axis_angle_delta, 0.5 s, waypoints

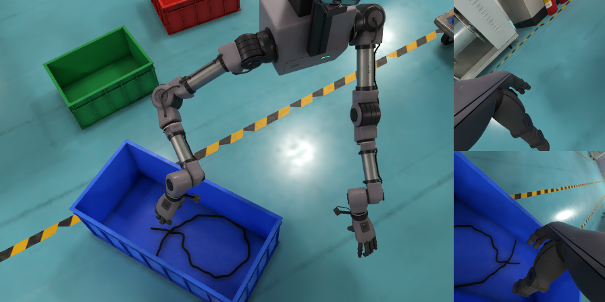R 333 -632 404, -34 15 -93, 51 -80 -32, 79, tips 15 0 124, 25 93 125, 5 93 125, -15 93 122, -38 93 107. L 620 24 221, 0 0 -100, -100 0 0, 96, tips 15 12 123, 26 -105 124, 5 -106 125, -16 -106 122, -40 -102 103. Base. Camera 1057 -559 1956, -50 11 -86, 30 95 -6

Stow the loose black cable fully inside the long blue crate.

right position: 0.6 0.8 2.3; rotation: -0.28 0.96 -0.04 1.2; gripper: 7.9; thumb: 0.0 -0.1 0.0; index: 0.0 -0.1 0.1; middle: 0.0 0.0 0.0; ring: 0.0 -0.2 0.0; little: 0.0 0.0 0.0
left position: -0.1 0.0 0.0
base: 0.0 0.0 0.0
